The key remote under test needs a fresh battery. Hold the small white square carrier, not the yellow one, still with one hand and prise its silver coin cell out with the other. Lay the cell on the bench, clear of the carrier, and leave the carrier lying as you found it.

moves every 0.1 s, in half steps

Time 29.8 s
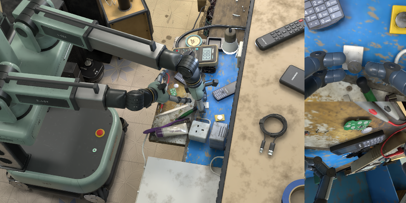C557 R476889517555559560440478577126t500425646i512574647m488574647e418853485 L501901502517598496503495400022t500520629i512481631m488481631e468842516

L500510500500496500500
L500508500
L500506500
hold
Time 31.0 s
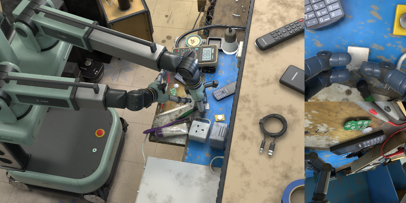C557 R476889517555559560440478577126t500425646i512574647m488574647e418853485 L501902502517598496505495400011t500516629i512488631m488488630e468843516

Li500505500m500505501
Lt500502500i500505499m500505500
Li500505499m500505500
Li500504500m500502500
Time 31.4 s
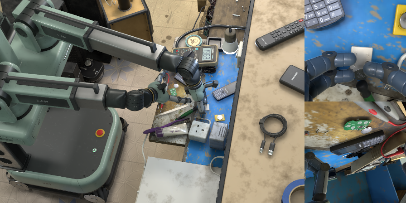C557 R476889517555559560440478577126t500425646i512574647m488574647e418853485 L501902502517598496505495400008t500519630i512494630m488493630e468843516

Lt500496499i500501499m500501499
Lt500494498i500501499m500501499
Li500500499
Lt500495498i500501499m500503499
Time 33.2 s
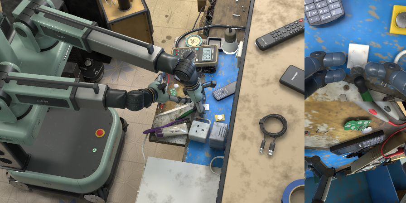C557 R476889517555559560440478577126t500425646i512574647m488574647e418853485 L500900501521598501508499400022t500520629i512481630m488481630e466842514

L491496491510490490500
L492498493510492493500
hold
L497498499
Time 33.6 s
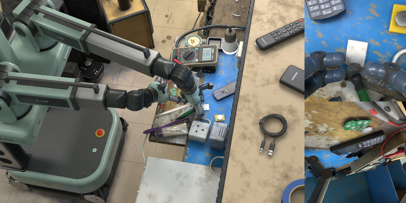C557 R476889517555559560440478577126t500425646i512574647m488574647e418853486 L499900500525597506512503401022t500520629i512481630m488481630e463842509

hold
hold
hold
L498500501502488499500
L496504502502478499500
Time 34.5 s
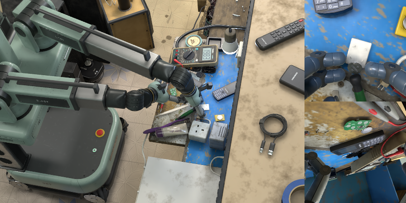C557 R476889517555559560440478577126t500425646i512574647m488574647e418853486 L499902500525596510524504403022t500520629i512481630m488481630e462844507

hold
L500504500
hold
hold
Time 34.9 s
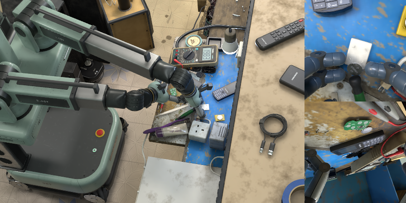C557 R476889517555559560440478577126t500425646i512574647m488574647e418853485 L499903500525596510524504403022t500520629i512481630m488481630e463845507

hold
Lt500494500i500505500m500505500
hold
Li500505500m500505500
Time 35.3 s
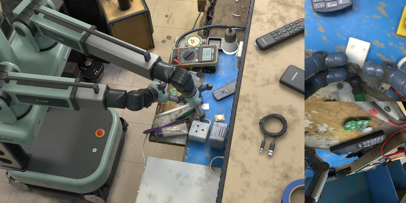C557 R476889517555559560440478577126t500425646i512574647m488574647e418853485 L499903500525596510524504403015t500516629i512484631m488484631e462845507

Lt500497500i500505500m500505500
Lt500502500i500505500m500501500
Li500505500m500500499
Li500505500m500500499
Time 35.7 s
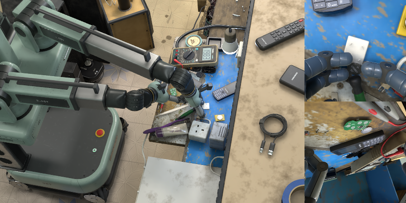C557 R476889517555559560440478577126t500425646i512574647m488574647e418853485 L499903500525596510524504403012t500516629i512489631m488485631e462845507

Li500505500
Li500505500
Lt500497499i500501499m500502499
Lt500495498i500501498m500504498
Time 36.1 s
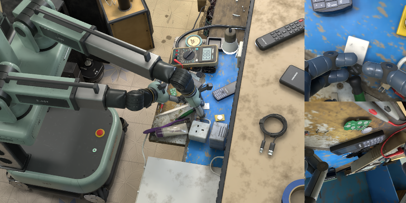C557 R476889517555559560440478577126t500425646i512574647m488574647e418853485 L499903500525596510524504403010t500517629i512494631m488485630e462845507

Lt500494500i500502500m500505500
Lt500499500i500501500m500501500
Lt500498499i500502500m500504498
Lt500496497i500503498m500506496
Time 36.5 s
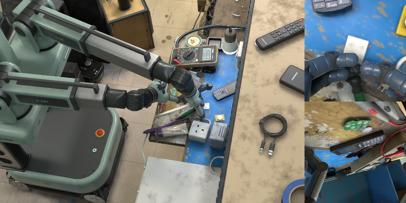C557 R476889517555559560440478577126t500425646i512574647m488574647e418853485 L499903500525596510524504403008t500515629i512495630m488485631e462845507

Lt500495497
Lt500494498i500504499m500507497
Lt500495498
hold
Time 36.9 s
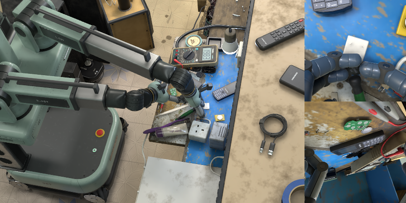C557 R476889517555559560440478577126t500425646i512574647m488574647e418853485 L499903500525596510524504403005t500514629i512499628m488484631e462845507

Lm500508496
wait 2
L501498502
L501496502
L501492502
L501488502m500509495
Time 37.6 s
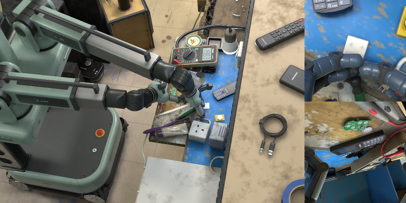C557 R476889517555559560440478577126t500425646i512574647m488574647e418853485 L499903500525596510524504403004t500513628i512500628m488484632e463844507

L503482501
L503480501
L503476501
L501476502
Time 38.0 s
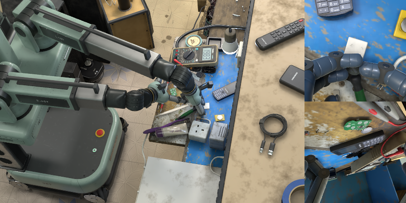C557 R476889517555559560440478577126t500425646i512574647m488574647e418853485 L499900500525596510524504403004t500513628i512500628m488484632e463842508

L500476500
L500480500
L500486500
hold
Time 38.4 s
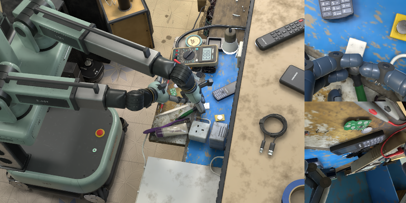C557 R476889517555559560440478577126t500425646i512574647m488574647e418853485 L499897500525596510524504403004t500513628i512500628m488484632e463839508

hold
Lt500496499m500510494
hold
hold
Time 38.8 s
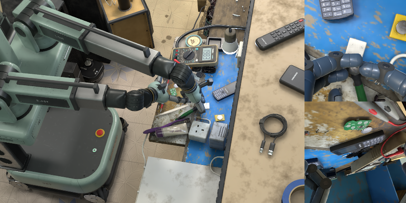C557 R476889517555559560440478577126t500425646i512574647m488574647e418853485 L499896500525596510524504403004t500514629i512500628m488484631e463839508

R502492499507504505500 L500496504498504501500
R502486499515510510500 L503496510499510503500
R503478496522516515500 L507494517499518503500
R503474494527518520500 L511494521500524504500
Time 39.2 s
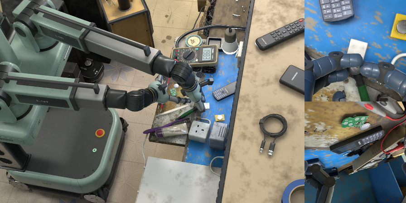C557 R476888517555557561445470578126t500425646i512574647m488574647e418852485 L500896502524597509519504402004t500514629i512500628m488484631e464839509

R503472489530520522500 L512494527500530504500
R502472487532522521500 L514496531499534507500
R501472486532522521500 L514498534499536507500
R501472481532522521500 L513498536499536507500
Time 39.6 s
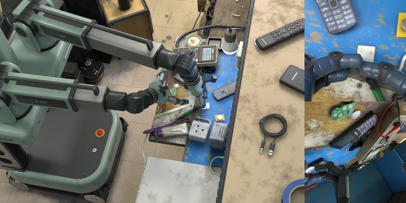C557 R476883515555553564459451577126t500425646i512574647m488574647e418850482 L502896506522598504501504400004t500514629i512500628m488484631e467838516

R503474480533522523500 L512500535499536507500
R504474478533522523500 L512502535499536507500
R506476477531522524500 L512504535499538507500
R506478474530522522500 L509506534499538507500
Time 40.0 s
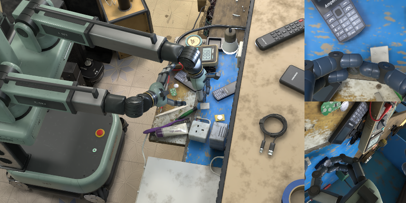C557 R477879511557549566477432570126t500425646i512574647m488574647e418849477 L504896512518598500479504402004t500514629i512500628m488484631e470838523

R507480471530522522500 L508510532499538507500
R508482468532522521500 L506516528499536507500
R511482465532522521500 L506520524500532504500
R514484463532522521500 L505522518500528504500
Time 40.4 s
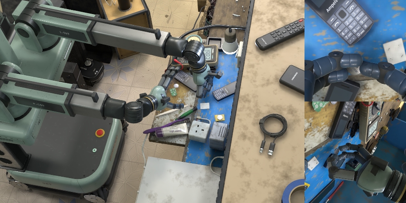C557 R479876506559544567495419558126t500425646i512574647m488574647e418849473 L505899517514599496459502409004t500514629i512500628m488484631e474840529

R519486463532522521500 L504518512
R522488461531522524500 L502516508
R523490463531522524500 L500512504
R524492464530522522500 L498510501500502500500
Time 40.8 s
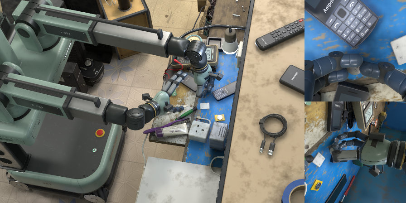C557 R482874501562541567511411544126t500425646i512574647m488574647e421849467 L506902518512599495452502412004t500514629i512500628m488484631e475842531

R521494468528520519500 L500508500
R516494475525518516500
R510496485 L500502500
R505498493507506505500
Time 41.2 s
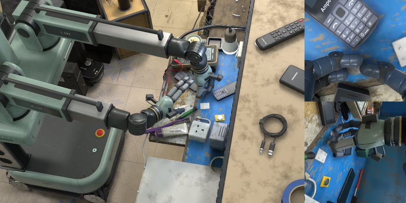C557 R485873495565537566526407527126t500425646i512574647m488574647e422850464 L506903518512599495452502413004t500514629i512500628m488484631e475843531

hold
hold
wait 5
Lt500498499m500505497
Lt500500501m500501500
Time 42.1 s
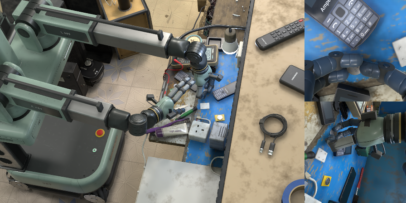C557 R486873495565537566526407526126t500425646i512574647m488574647e422851464 L506903518512599495452502413005t500514630i512500628m488484631e475844531

Lt500502500i500498500m500498500
Lt500504500i500495500m500495500
L498498501t500510499i500483501m500489500
Lt500507500i500483502m500494500
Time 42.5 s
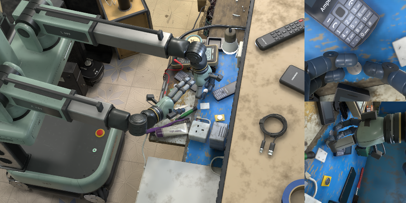C557 R486873495565537566526407526126t500425646i512574647m488574647e422851464 L505903518512599495452502413019t500520630i512491629m488478631e475844531

Lt500504500i500485502m500499500
Lm500503499
Lt500499500
hold
hold
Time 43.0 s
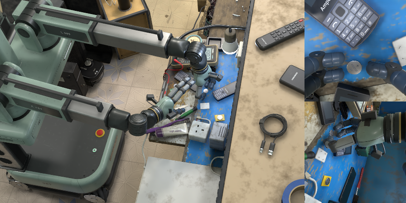C557 R486873495565537566526407526126t500425646i512574647m488574647e422851464 L505903518512599495452502413025t500522630i512480631m488479630e475844531

hold
L500488500t500509500i500491500m500491500
L500478500
L499464503i500492500
L498454505
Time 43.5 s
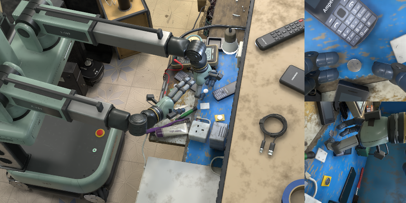C557 R486873495565537566526407526126t500425646i512574647m488574647e422851464 L505901518512599495452502413041t500530630i512472631m488472631e475841531

L498444513
L498438517
R505498504502500499500 L498436522
R512500505 L496438527
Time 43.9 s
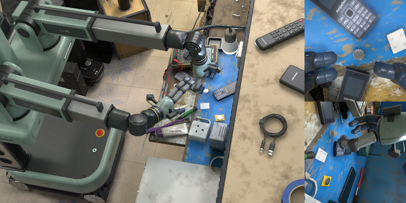C557 R486873495565537566526407526126t500425646i512574647m488574647e422851464 L505892520512599495452502413043t500531630i512471631m488470631e474833533

R522502511504500495500 L497440533
R530504513506500494500 L496444539
R536504517506500494500 L496446543
R540504519508500494500 L494452548
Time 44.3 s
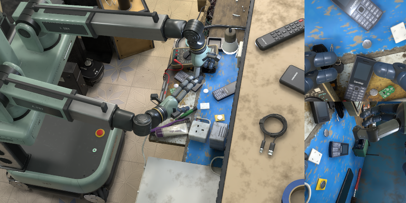C557 R490874497566533567524406523126t500425646i512574647m488574647e426853465 L505882527512599495452502413043t500531630i512471631m488470631e474825538

R543504520507500492500 L495458546
R543504520507500492500 L495466541
R544506519507500492500 L496478527
R543508520507498492500
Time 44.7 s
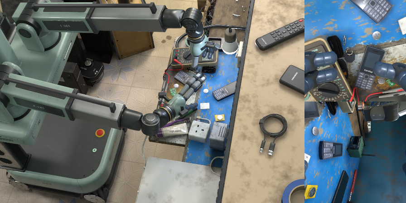C557 R498875501567528569520404519126t500425646i512574647m488574647e433857466 L504876533512599495452502413043t500531630i512470631m488470631e473820544

R539512518508498494500
R534516513508500494500
R524518510506500494500
R515516508504500495500
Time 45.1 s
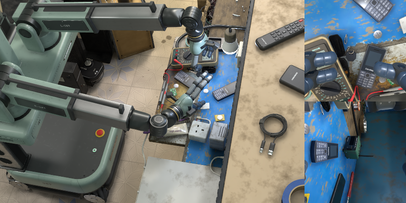C557 R504877503568522570516402515126t500425646i512574647m488574647e438862467 L504876534512599495452502413043t500531630i512470631m488470631e473820544

R507512505
hold
hold
hold
